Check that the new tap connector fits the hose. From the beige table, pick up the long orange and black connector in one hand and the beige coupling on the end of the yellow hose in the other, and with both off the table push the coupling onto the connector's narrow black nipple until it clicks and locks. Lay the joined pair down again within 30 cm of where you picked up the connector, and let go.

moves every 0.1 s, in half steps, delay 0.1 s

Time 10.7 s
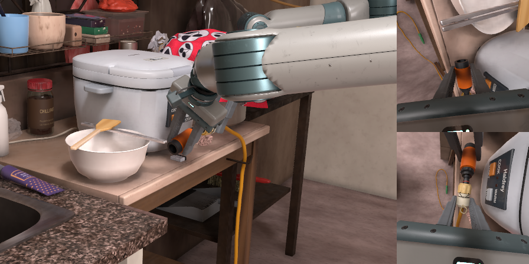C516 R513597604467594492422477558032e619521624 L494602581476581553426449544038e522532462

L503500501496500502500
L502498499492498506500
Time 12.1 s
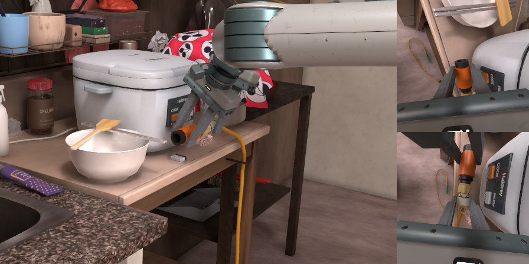C516 R511597603468594493422478558032e617522622 L495598582458585531431448551038e525524477

L538494537
R479492457 L537494535
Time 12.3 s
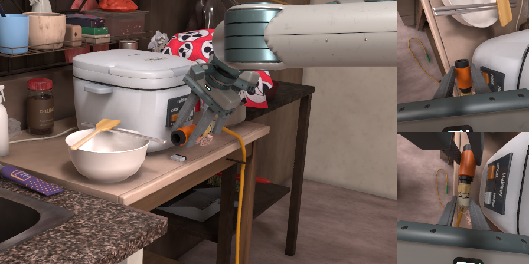C516 R511597603468595493422478558033e616522622 L495598583458585531431448550038e525524478

R486492465493496508500e492504493 L532494526508508494500
R493492474495496507500 L525494516506506494500e502500504
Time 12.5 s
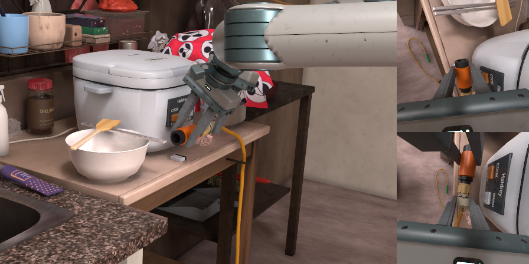C516 R511597603468595493422478559032e616522622 L495598583458585531431448550038e525524478

R501492484496496505500 L516494505504504495500e500500500
R506494494497498504500 L507494496503504496500e498500496
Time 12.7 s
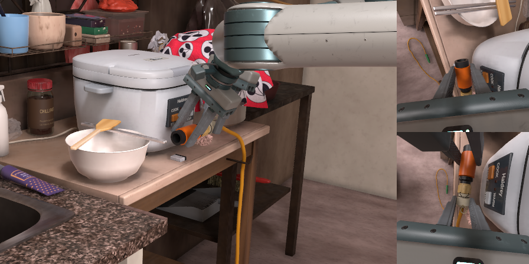C516 R511597603468595493422478559032e616521622 L495598583458585531431448550038e525524478

R509496500499498503500 L502496492e496504488
R510498506 L498498488e495504491
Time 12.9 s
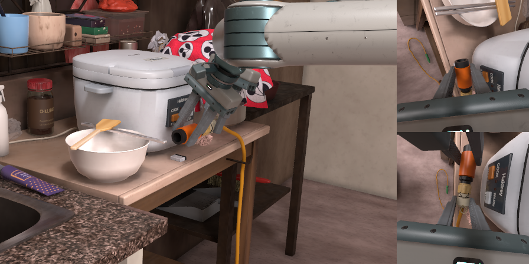C516 R512597603468594492422478559032e617520622 L496597582458585532431448551038e525523477

hold
hold
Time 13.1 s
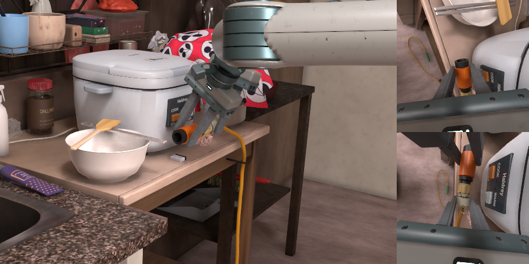C516 R512597602468594492422478559032e617520623 L496597582459585533432448551038e525523476

hold
L493500490499498498526
hold
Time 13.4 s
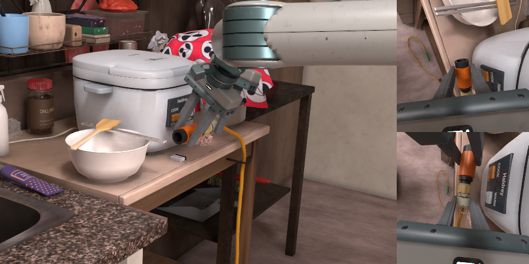C516 R512597602468594491422478559032e617521623 L496597582459585533432448551038e524523476

hold
hold
hold
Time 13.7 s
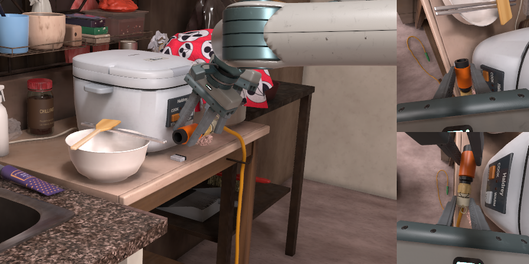C516 R512597603468594492422478559032e617521623 L496597582459585533431448550040e524523476

L503498496
R503498501 L504494495
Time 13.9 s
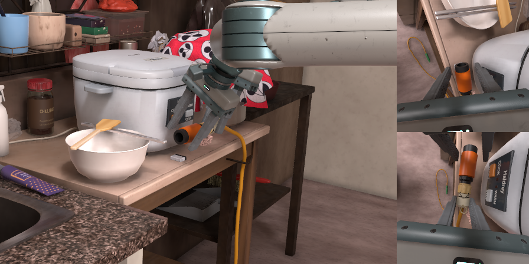C516 R513597604467594492422478558032e618521624 L495597581460585533431448550064e524523475

R509508513499510503500 L510478488
R516522530497520504500 L517458480
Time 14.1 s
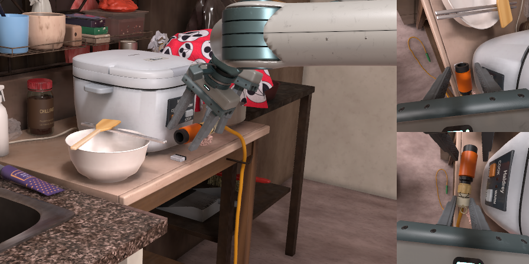C516 R513597604467594492422477558032e618521624 L495597581460586533431448550064e524523475

R522536545498528505500 L521432462
R523546549498530505500 L518414445e479446448
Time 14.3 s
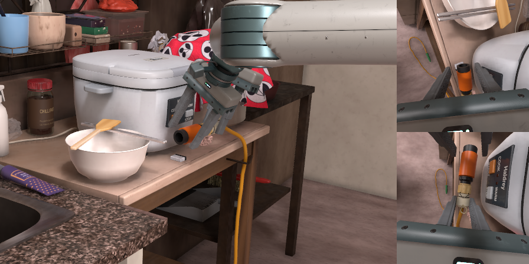C516 R513599606466594493425477561032e620521625 L496595580460586533431448550064e524522474

R519548540497524504500 L508404426
R510542527499516503500 L499406417
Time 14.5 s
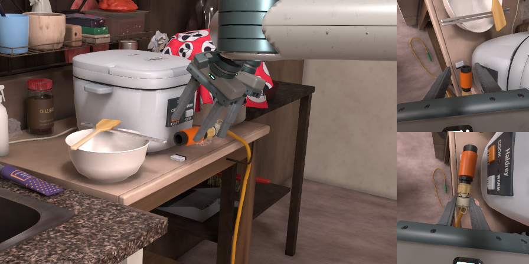C516 R515602610464593496430477568032e623524626 L498589576460585533431448550064e522518470

R503530514 L494422424
R498520505 L491444441
